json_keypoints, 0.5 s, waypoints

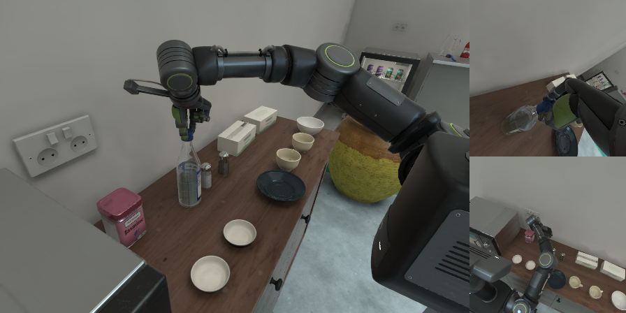R 582 -64 235, 1 0 -100, 44 -90 0, 23, tips 16 31 112, 25 71 114, 6 71 114, -12 46 56, -26 45 51. Camera 211 369 527, 39 -75 -54, -86 -50 6
{"arm": {"points": [580.9, -64.3, 355.4, 572.5, -44.8, 235.4, 591.3, -83.5, 235.5], "thumb": [15.8, 31.4, 112.4], "index": [25.2, 70.5, 113.8], "middle": [6.1, 70.7, 113.7], "ring": [-11.8, 46.4, 56.2], "little": [-25.5, 44.8, 51.5]}}

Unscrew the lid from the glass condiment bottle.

{"arm": {"points": [580.5, -65.4, 344.1, 571.8, -54.8, 224.1, 590.2, -75.3, 224.1], "thumb": [20.1, 60.1, 100.1], "index": [24.7, 58.6, 111.8], "middle": [6.2, 57.6, 109.5], "ring": [-11.8, 47.2, 55.5], "little": [-25.6, 45.8, 50.5]}}
